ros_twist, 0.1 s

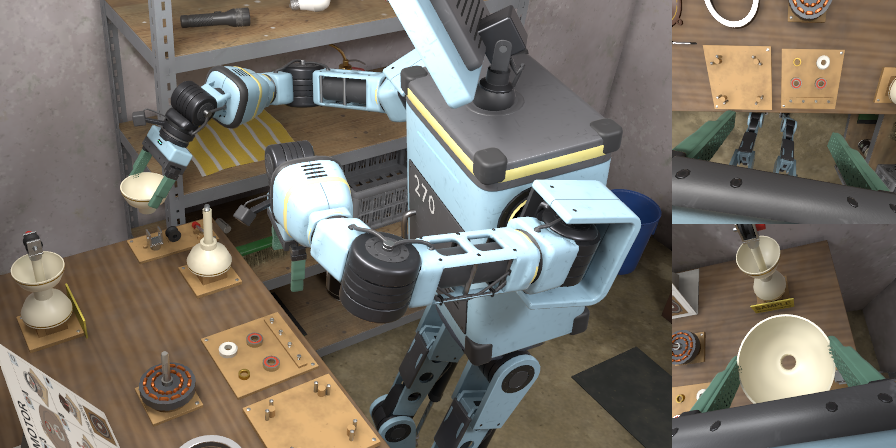R 572 -358 256, 56 15 -82, 27 -96 1, 95. L 367 -2 298, 0 0 -100, 0 -100 0, 110. Base. Camera 689 1052 1199, -29 -75 -59, -95 32 6

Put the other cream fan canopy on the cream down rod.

right_twist: {linear: {x: -0.203, y: 0.010, z: 0.113}, angular: {x: 0.01, y: 0.03, z: -0.24}}
right_gripper: {position: 0.085}
left_twist: {linear: {x: 0.000, y: 0.000, z: 0.000}, angular: {x: 0.00, y: 0.00, z: 0.00}}
left_gripper: {position: 0.110}
cmd_vel: {linear: {x: 0.000, y: 0.000}, angular: {z: 0.00}}
